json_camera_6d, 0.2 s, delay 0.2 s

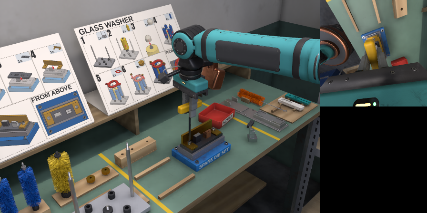R 91 15 1078, 3 86 50, -57 -40 72, 19. Camera 749, -4 -87 -50
{"arm": {"position": [0.091, 0.015, 1.078], "rotation": [-0.824, 0.309, -0.475, -0.565, -0.400, 0.721], "gripper": 0.019}}

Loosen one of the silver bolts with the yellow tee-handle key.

{"arm": {"position": [0.091, 0.017, 1.079], "rotation": [-0.945, -0.130, 0.300, 0.324, -0.487, 0.811], "gripper": 0.000}}
